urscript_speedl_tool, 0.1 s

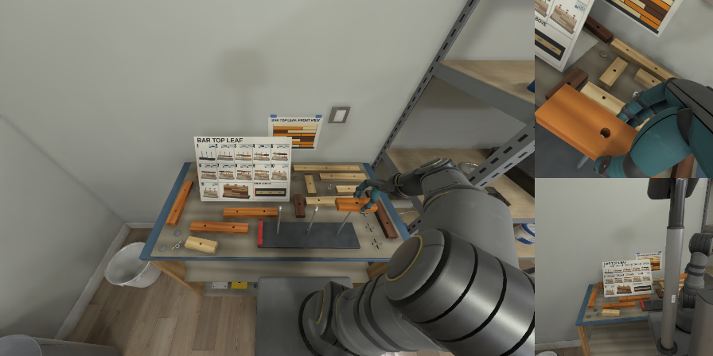R 295 466 331, -31 93 -19, -1 19 98, 36, tips 12 13 104, 17 61 105, 4 62 105. Base. Head 0 47. Camera 713, 0 73 68, 100 0 0

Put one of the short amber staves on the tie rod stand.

speedl(in_tool([-0.007, 0.006, 0.024, 0.00, 0.00, 0.00]), a=5)
rq_move(190)
set_thumb([0.000, 0.000, 0.000])
set_index([0.000, 0.000, 0.000])
set_middle([0.000, 0.000, 0.000])
set_base([0.000, 0.000, 0.00])
set_head([0.00, 0.00])
